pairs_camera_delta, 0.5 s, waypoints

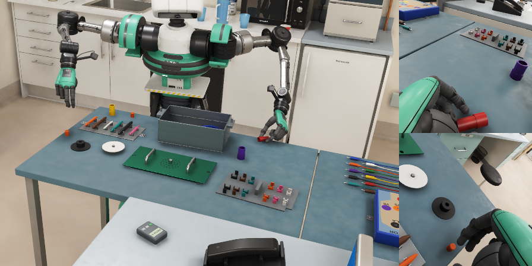R -514 -123 1914, -5 89 45, 7 46 -89, 25, tips 15 27 125, 24 67 126, 6 66 125, -10 40 66, -21 39 60. L 272 20 1974, -68 74 2, -43 -42 80, 17, tips 15 -25 124, 15 -69 125, 6 -43 75, -10 -40 66, -21 -39 60. Base. Camera 1750, 6 -89 -45

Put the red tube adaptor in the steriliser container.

R: position x=+1 y=+0 z=+0 grip=+1 thumb thumb_x=+0 thumb_y=+0 thumb_z=+0 index index_x=+0 index_y=+1 index_z=+0 middle middle_x=+0 middle_y=+0 middle_z=+0 ring ring_x=+0 ring_y=+0 ring_z=+0 little little_x=+0 little_y=+0 little_z=+0 | L: position x=+0 y=+0 z=+0 grip=-10 thumb thumb_x=+0 thumb_y=-7 thumb_z=+0 index index_x=+0 index_y=+7 index_z=+0 middle middle_x=+0 middle_y=-1 middle_z=+0 ring ring_x=+0 ring_y=+0 ring_z=-1 little little_x=+1 little_y=+0 little_z=-1
